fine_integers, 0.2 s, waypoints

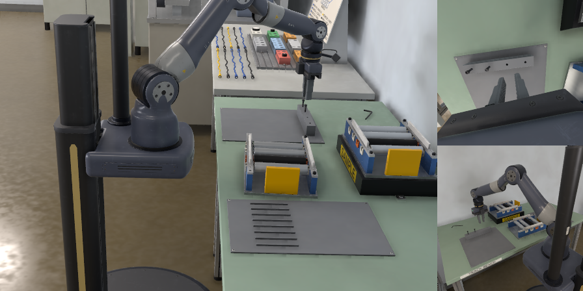R 559 270 123, 0 0 -100, 16 -99 0, 22. Base. Camera 184 -1636 756, 4 92 -40, 100 -3 4
55908,27024,12346,31319,2455,9,2219,0,0,0

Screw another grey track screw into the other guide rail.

56509,30416,12237,30303,8251,-10,2219,0,2,0
